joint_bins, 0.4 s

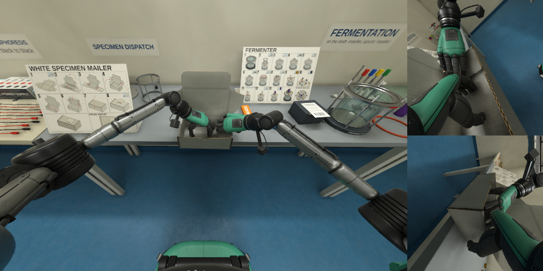R joints 42 41 -43 98 63 -46 -69, 589 -117 856, 67 -3 -75, 2 100 -1, 54, tips 15 28 125, 21 98 125, 4 96 126, -12 79 122, -28 58 110. L joints 70 23 -68 69 90 -62 -54, 568 13 837, 7 -1 -100, -7 100 -1, 58, tips 14 -12 124, 21 -84 125, 4 -84 126, -12 -85 122, -27 -84 111. Torso joints 245. Base. Head 0 40. Camera 135 0 1297, 68 0 -73, 0 -100 0

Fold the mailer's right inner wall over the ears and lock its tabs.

130 127 126 127 123 125 131 131 128 130 128 128 128 128 128 128 128 128 128 128 128 128 128 128 128 128 128 128 128 128 155 128 128 128 128 128 128 128 128 128 128 128 128 128 128 128 128 128 128 128 128 128
